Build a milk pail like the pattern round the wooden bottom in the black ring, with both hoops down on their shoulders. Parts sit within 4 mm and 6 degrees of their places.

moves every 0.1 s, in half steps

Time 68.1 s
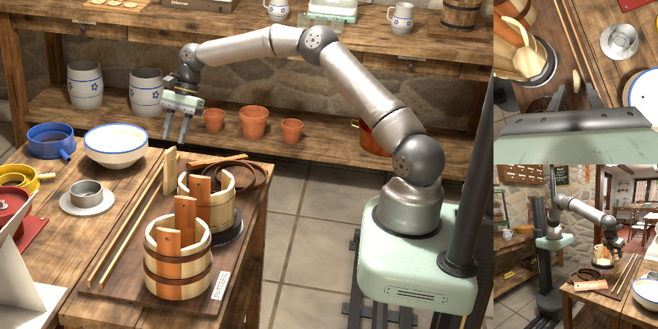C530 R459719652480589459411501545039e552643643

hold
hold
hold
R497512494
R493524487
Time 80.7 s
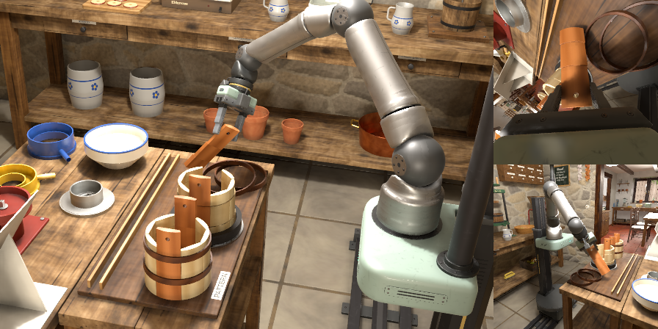C530 R494715654475578442579551535053e570623641

R492474457486522475500
R492474457486524473500
R490476455486524473500
R490478455486522475500e492486479
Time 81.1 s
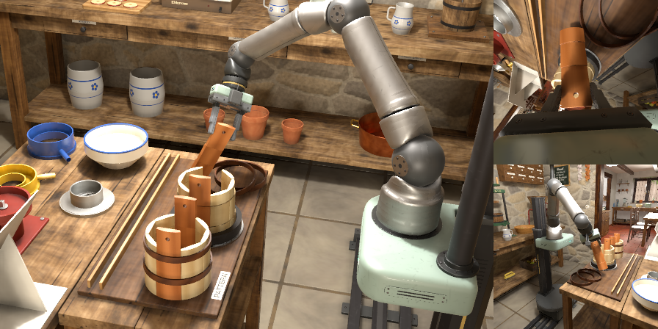C530 R492710644481576438592535515053e567619634

R490478455486522475500e494488481
R490480453486524475500
R490482451486524475500
R490486453488522475500
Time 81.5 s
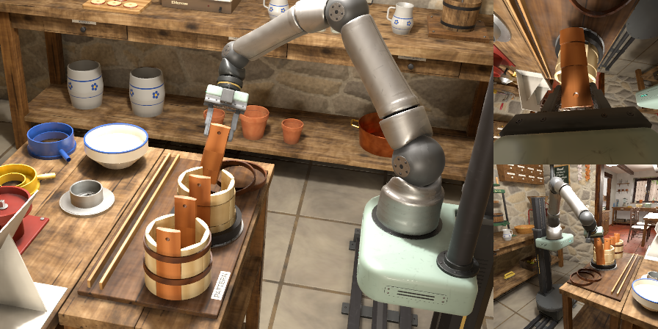C530 R490706633484573434598517495053e565616630

R490498457488520475500
R491504463488518479500
R494508473491514485500
R498512482497508492500
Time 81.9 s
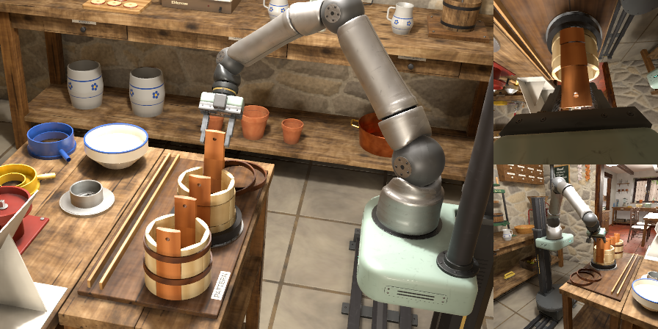C530 R489707626486571431598502482053e562616627

R496518482498504496500
R496520482
R497514488
R500506496500500500500
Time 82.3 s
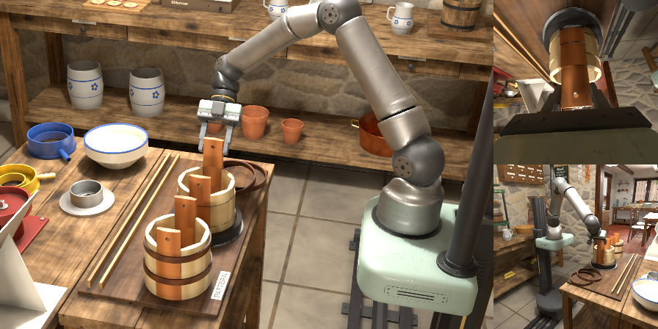C530 R488710623486570430598500481053e560617627

hold
hold
R500504502
R500510500500500498500
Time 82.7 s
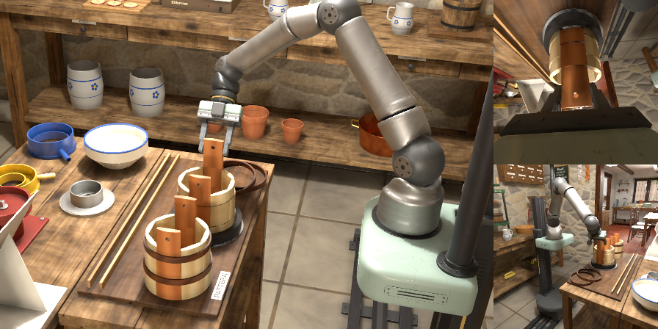C530 R488711623486571430598500481053e560617627

R500514500
R500516502
R500522502
R500526500
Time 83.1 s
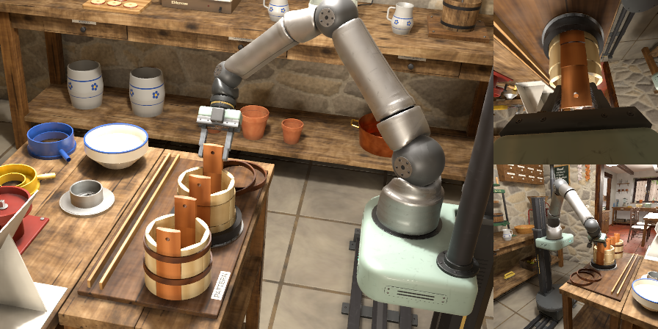C530 R488715623487570430598499481053e559619628

R500524498
R500518498
R500510500
hold
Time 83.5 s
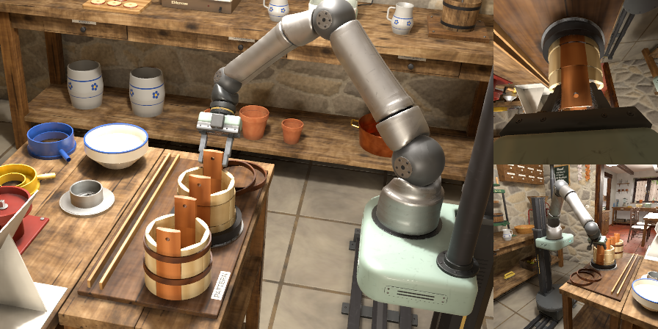C530 R488719623487571430598499481053e557621629

R500500500
hold
R500500500500500500515
hold
hold
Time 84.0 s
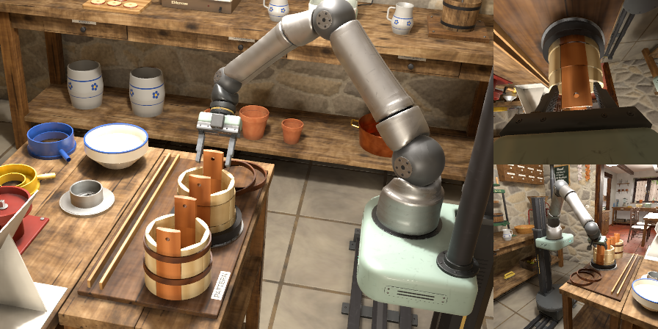C530 R488719623487571430598499481068e557621629

hold
R500498502
R503488512
R506476525
R507468531502500500500
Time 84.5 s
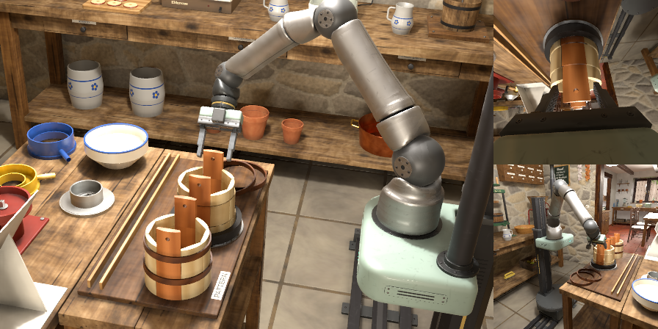C530 R489715627487571431598499481068e558620629

R505470529504500502500
R502478520510498505500
R503484514516496505500
R505484514523496508500
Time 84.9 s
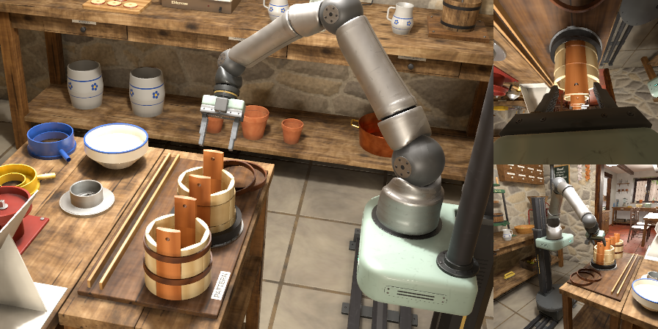C530 R490710631485577437598505483068e561617627

R506482521529494511495
R512486527533494511500
R517494530535494509495
R523504530535494509500
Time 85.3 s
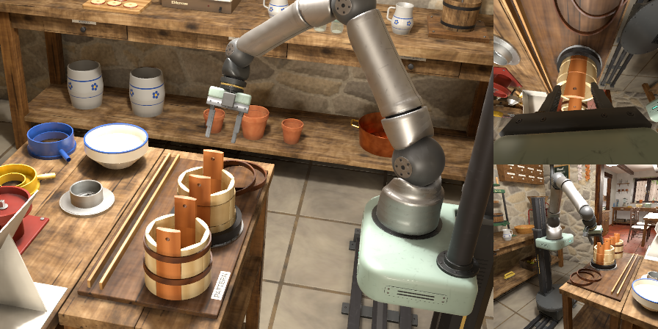C530 R493708637481589458598517490058e566608620

R523514530537494507495
R525522530538496505500
R526526526536496505494
R526528526536494503500
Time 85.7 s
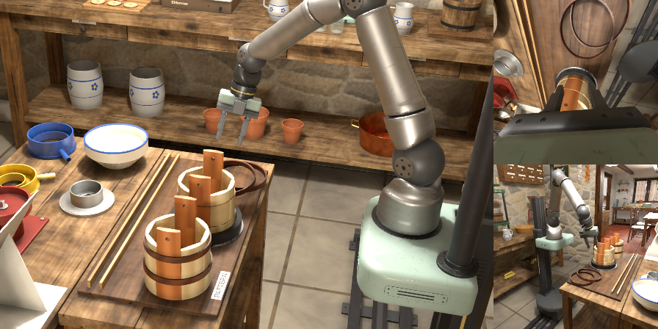C530 R498713644477596483597523499047e570603613

R526530526538494501494
R526532524538496499500
R528534527536496497493
R528536527537494495500
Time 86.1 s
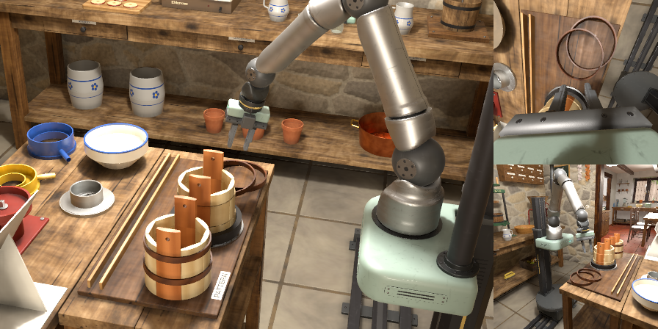C530 R504721650478597510597521510034e570600606

R530538527537494493496
R530538525535494489500
R530540527535492487500
R530542527533490485500
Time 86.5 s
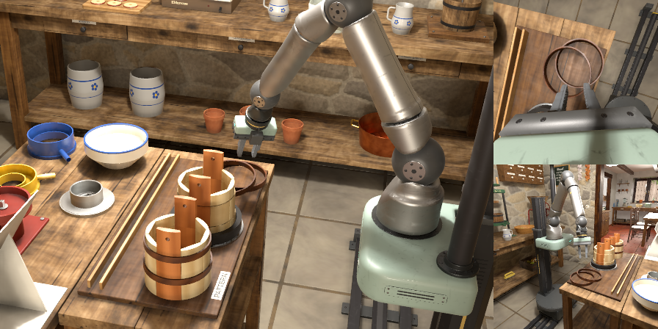C530 R511729655484593534597509520030e560602597

R530542527530488481500
R526540528528488478500
R520536526526488480500
R512526519517490486500
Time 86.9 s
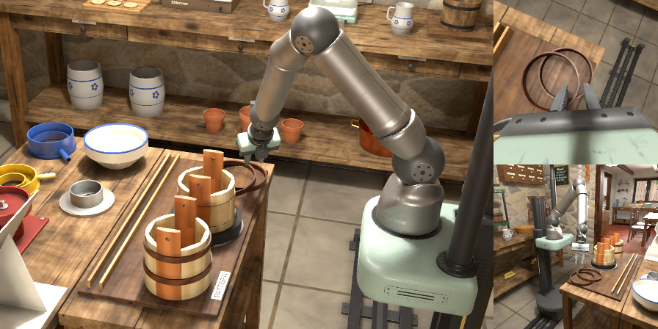C530 R516738661492586551595491530030e542613583

R507516515511494489500
R503508508
R500504502
hold
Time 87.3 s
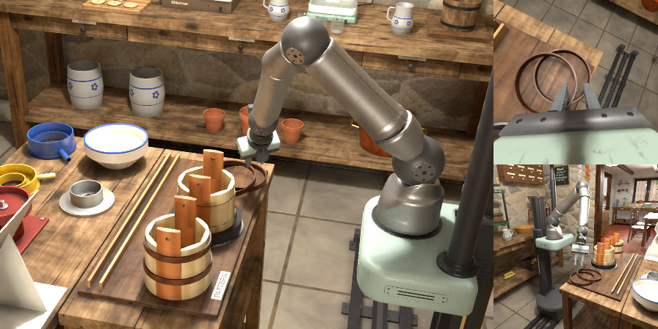C530 R516739663494584553594487531030e537617580

hold
R499512506
R499524512502500500500
R496532518
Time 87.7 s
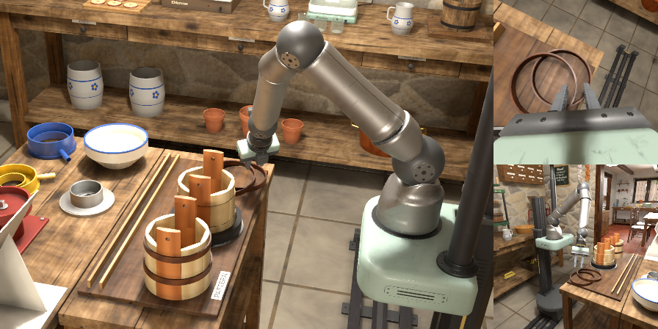C530 R516743664495584554594486531030e534620580

R496534520
R498530520
R499524514500500500470
R499512508
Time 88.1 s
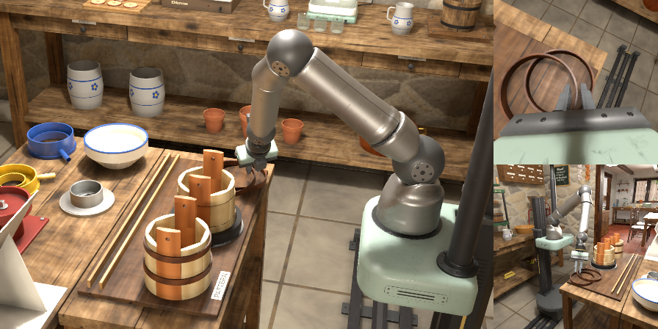C530 R516749668495584554594486531005e530626584

R500504504
hold
hold
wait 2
R500482500
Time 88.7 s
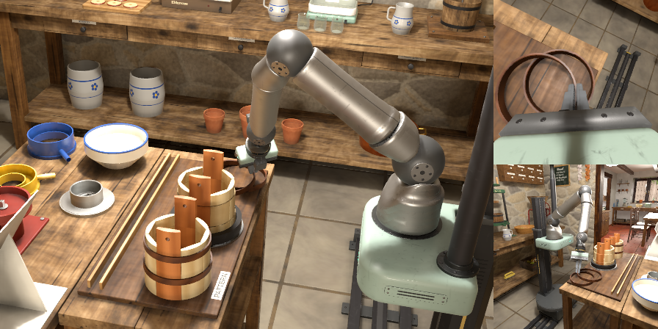C530 R516749668494584554594486531004e530626585

R500458500
R500430500
R498410500
R498398498496496504500
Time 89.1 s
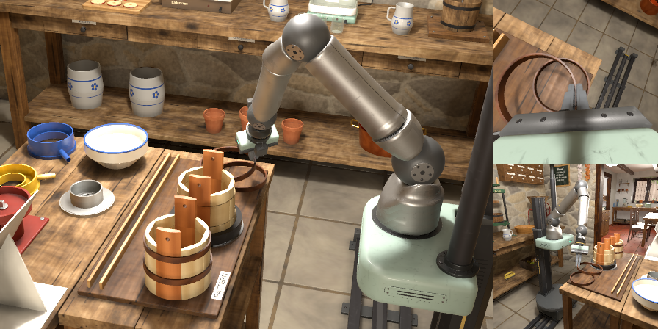C530 R515735668494584554594486531004e539615584

R496394496493492507500e612412522
R493394487491488511500
R488398473489486515500
R483414448491486513500
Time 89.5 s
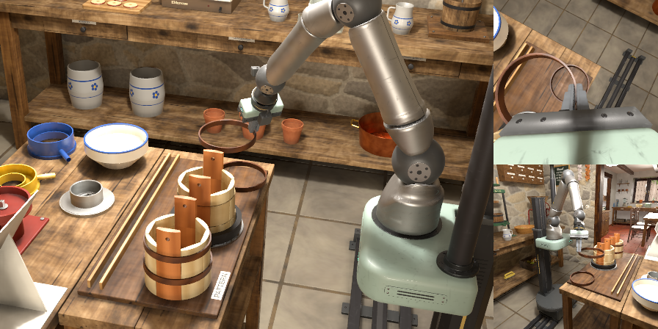C530 R514711665483586547592497540004e566597588

R477434426491488511500
R470458407493490507500
R471476399494492503500
R470488393496494502500
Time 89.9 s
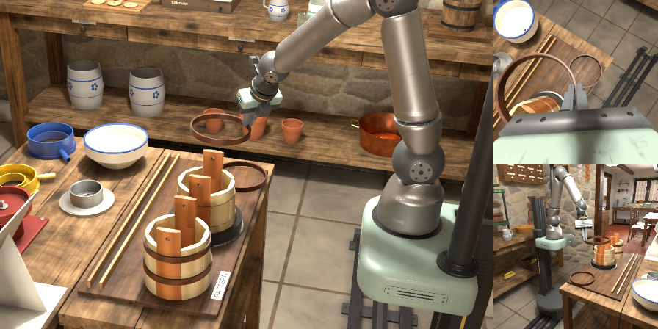C530 R508701645474587541588504547004e581591582

R473496395498496498500
R477502403500498496500
R478508416500500496500
R485514440500500496500
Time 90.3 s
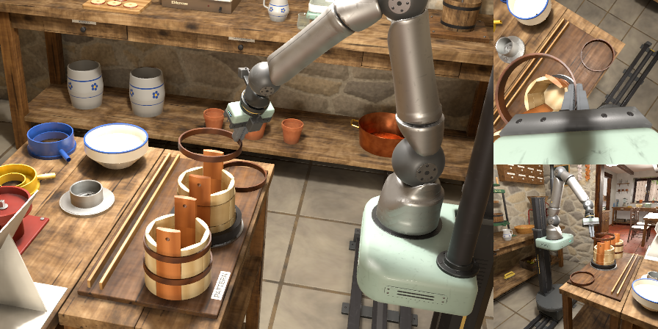C530 R503701624475588541587502548004e582591576

R491516465500500496500
R495512484
R497506492
hold
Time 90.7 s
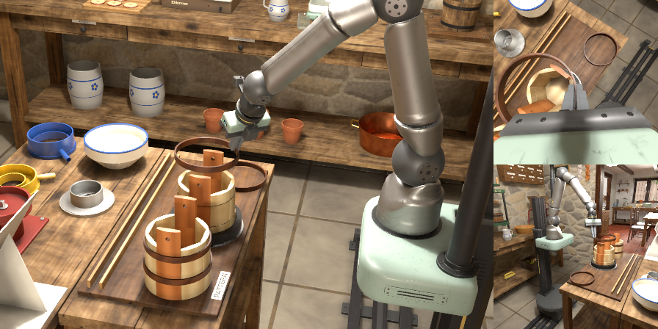C530 R502703619477588541588500548004e580591574

hold
hold
R503508494502502498500
R503518490504504496500
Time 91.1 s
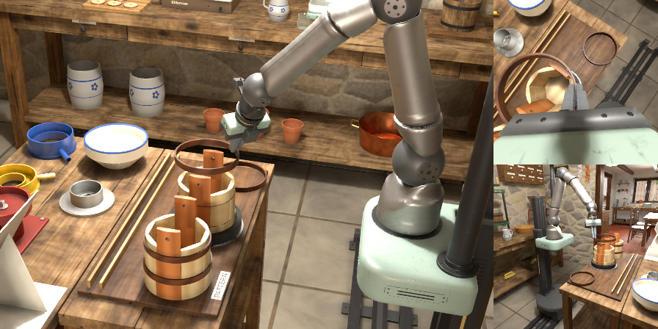C530 R502705618478588542588499547004e579592574

R503530492504504496500
R502538498
R500540502
R500540504
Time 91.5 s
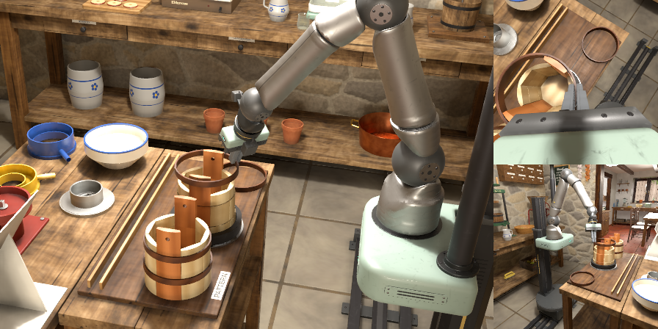C530 R502713617480588544589497546004e572594571

R500534502
R500524500
R500512500
hold
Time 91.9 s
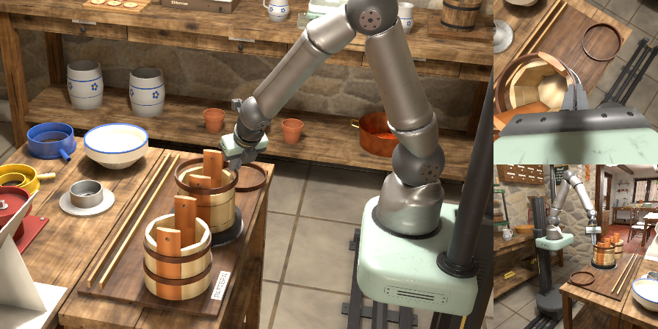C530 R502717618480588544589497546004e567596569

hold
hold
R500506500
R500512502500498502500
R498514502
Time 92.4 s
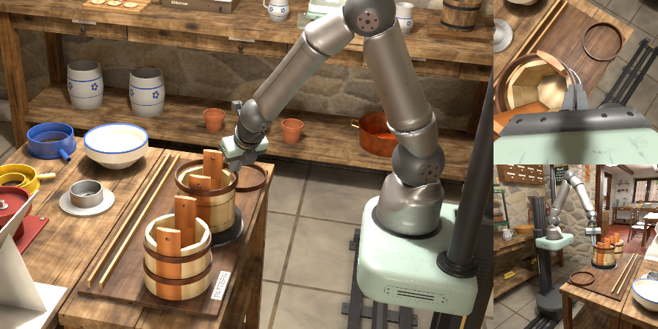C530 R502719618479588543588498547004e566597569

R500514500
hold
R500502500
hold
hold
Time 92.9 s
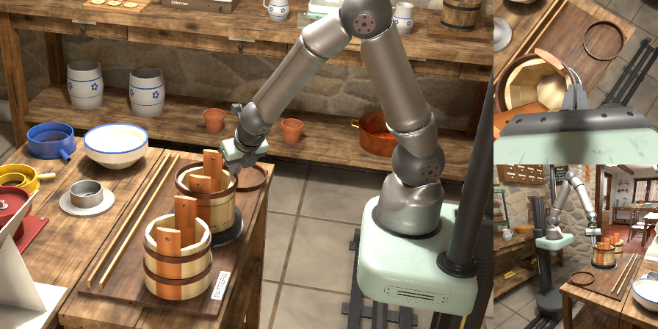C530 R502721618479588543588498547004e564598568

R500500500500500500526
hold
hold
hold
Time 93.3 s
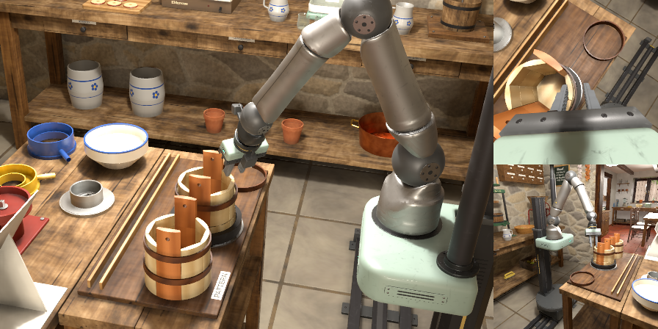C530 R502721618479588543588498547030e564598568

R500494498
R503484492
R507476489
R507476487
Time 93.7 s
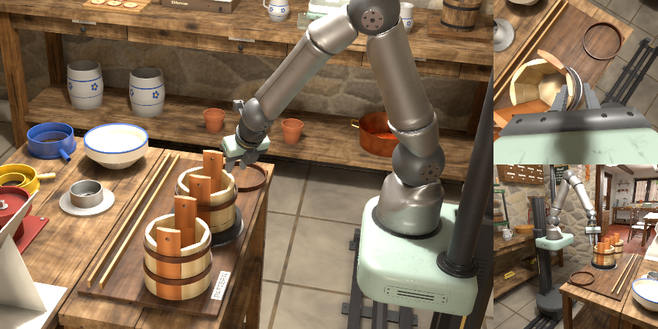C530 R503717616479588543588498547030e568596569

R505482490
hold
hold
hold
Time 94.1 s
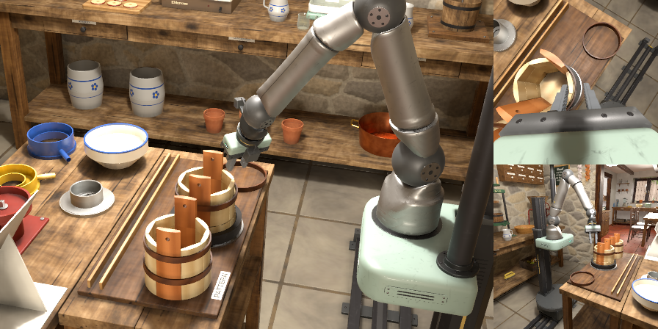C530 R503715615479588543588498547030e571595569

R498494498498506500500
R494488495494512499513
R487486493488520499500
R477488492482526500531
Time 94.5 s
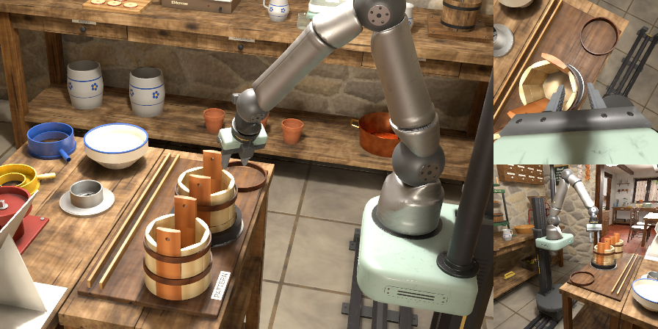C530 R501713614484590539593501536057e571595571

R469494491480530500500
R465500493480530498520
R463504493480530498500
R463506493478532500519
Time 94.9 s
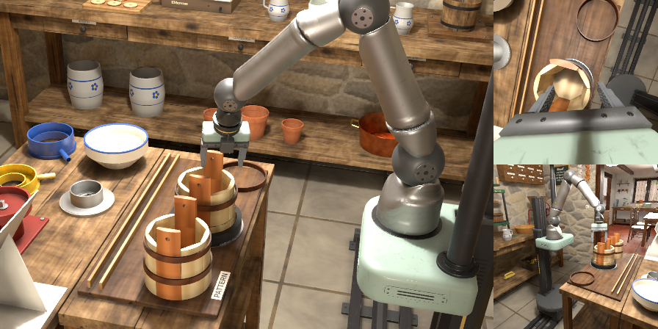C530 R493713612493596528599504513097e564597574

R462506495478532500500
R462508495480530500506
R463510493480530500500
R465512493480532500500
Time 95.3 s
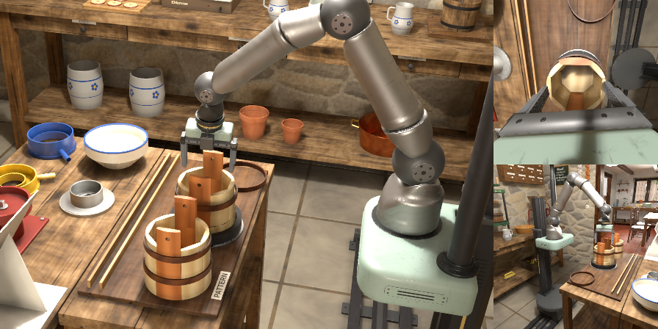C530 R485715611498599513599504488108e556602578

R468518495480530498500
R474522494482526498500
R484520497488520501500
R492514497492514501500
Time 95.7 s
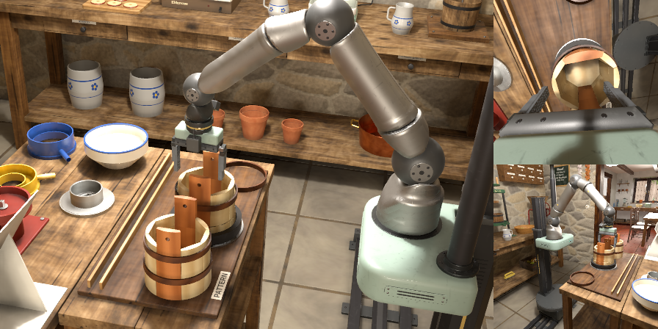C530 R480719610500600501595500470108e549607582

hold
R500502500498502500500
hold
hold
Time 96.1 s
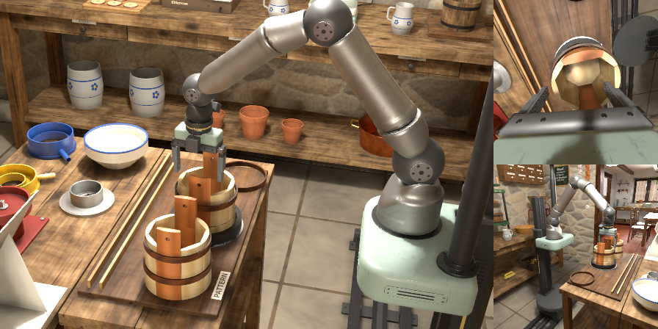C530 R480719610500600500595500467108e548608583

R500516500
R500534502
R500540502
R500538500
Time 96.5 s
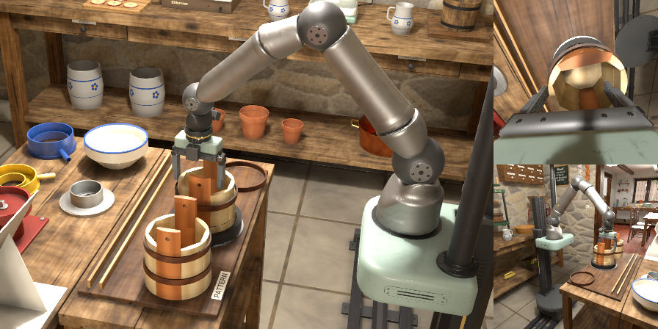C530 R480726610500600500595500468108e545610583

R500534500e487512511
R504530500
R508524503
R502508498
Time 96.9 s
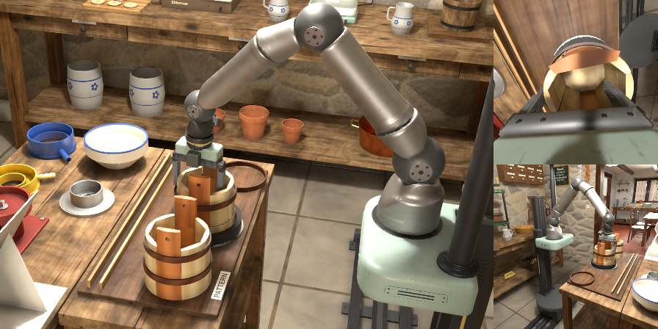C530 R480730610498600501595502468108e544611585

R502496498
R502480498
R498458500
R500448500
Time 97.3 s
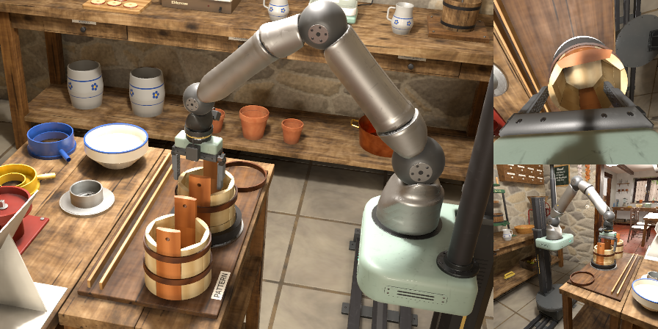C530 R480724610500600500595500468108e545610584

R506460499500496500500
R512478497500490500500
R520492496500484500500
R529498495500478500500
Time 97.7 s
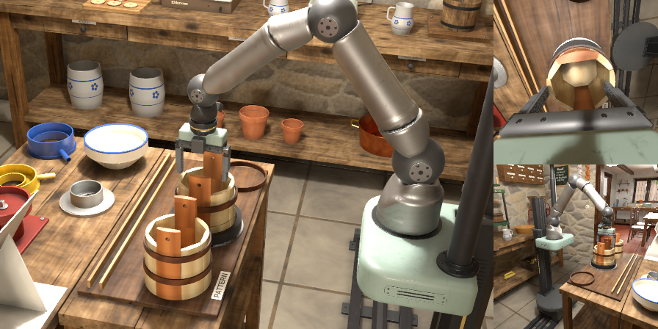C530 R483719609500600500597500477108e550606584

R535500493500476500500
R535500493500476500500
R524500496500480498500
R516500497500488498500
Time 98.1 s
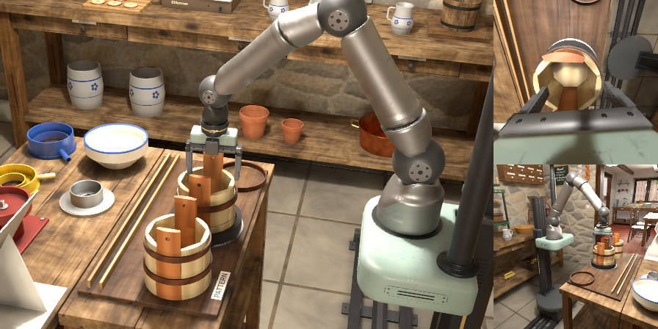C530 R490719608500600500600500493108e555603584

R508500499500494500500
hold
hold
hold
R500514498500506500500
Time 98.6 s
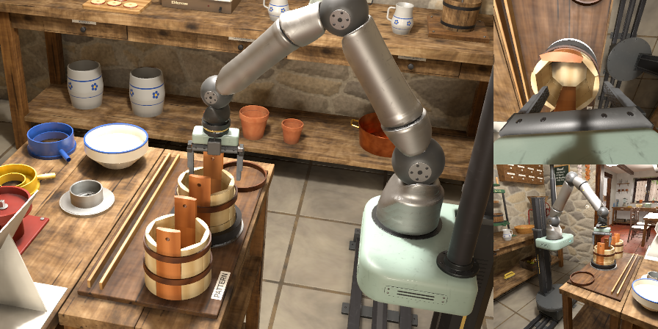C530 R490719608500600500600500494108e556602584

R500528496500512500500
R500534496500514500500
R502536496500514500500
R500536498500510500500
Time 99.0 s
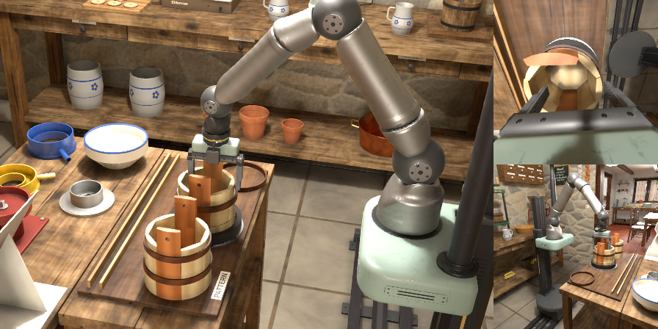C530 R491726607500600500599500485108e552605584

R500532500
R500528500
R498526502
R498518502
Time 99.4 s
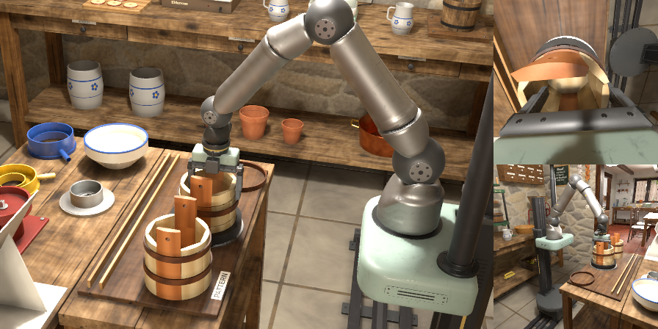C530 R491733607501600500598499483108e548608584

R498506502
R498488502500500502500
R500472502
R502452500
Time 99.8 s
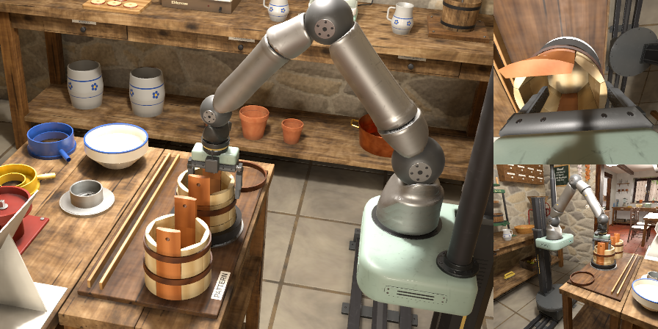C530 R491730607500600500598500482108e549607584

R500444498
R494452501
R484466505500502500500
R467484507500504500500
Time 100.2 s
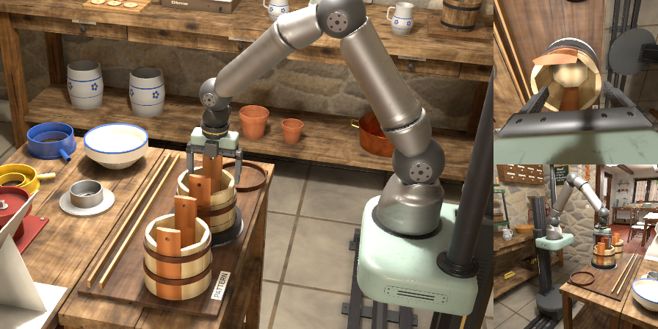C530 R489720607500600500598500482108e554603583

R453496508500504500500
R457500508500504500500
R469500507
R484500503500502500500
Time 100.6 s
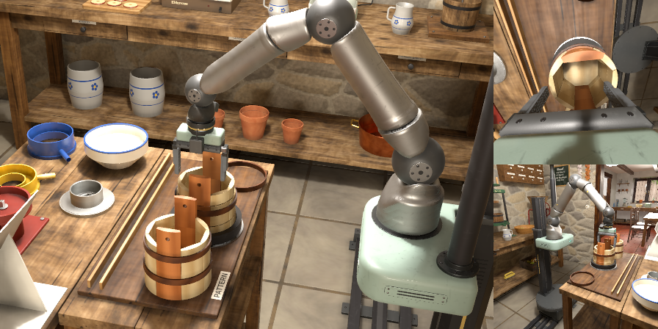C530 R480719609500600500598500479108e549607584

hold
R500500500
hold
R500502500
R500514500500504500500
